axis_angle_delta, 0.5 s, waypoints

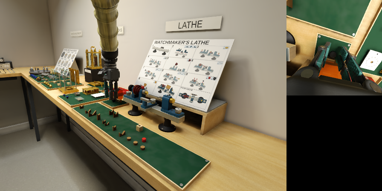R 838 177 44, 0 0 -100, 8 100 0, 32. Base. Camera 312 -523 305, 72 63 -29, 67 -74 3

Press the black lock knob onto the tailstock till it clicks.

position: 0.1 0.0 -1.6
base: 0.0 0.0 0.0
